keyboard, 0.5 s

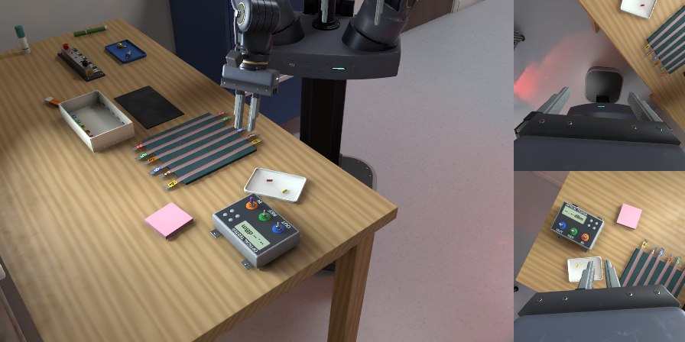R -41 614 908, -15 93 -33, -94 -2 35, 18. L 207 486 1150, 0 100 0, -98 0 20, 110. Camera 1597, -2 63 77, 100 3 0

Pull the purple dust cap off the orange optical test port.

R> d11 f60 s81 k7 e2 j1
